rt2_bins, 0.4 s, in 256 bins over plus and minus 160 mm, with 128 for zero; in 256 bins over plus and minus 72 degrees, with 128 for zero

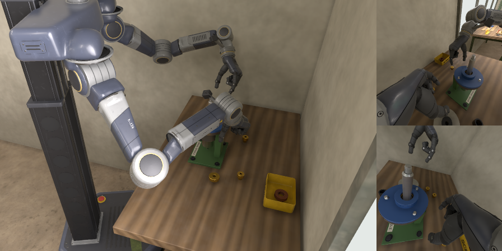R 513 -123 161, -14 18 -97, 79 62 0, 44, tips 15 6 125, 16 87 126, 7 44 74, -10 40 66, -22 39 59. L 540 108 226, -39 -29 -87, -59 80 0, 38, tips 15 -10 125, 15 -83 125, 6 -43 74, -10 -40 66, -21 -40 59. Base. Camera 248 -970 821, 11 81 -58, 99 -12 2

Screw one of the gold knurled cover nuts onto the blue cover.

0 149 94 81 117 120 104 137 128 128 128 128 128 128 128 128 128 128 128 128 128 128 128 128 128 128 128 128 128 155 128 128 128 128 128 128 128 128 128 128 128 128 128 128 128 128 128 128
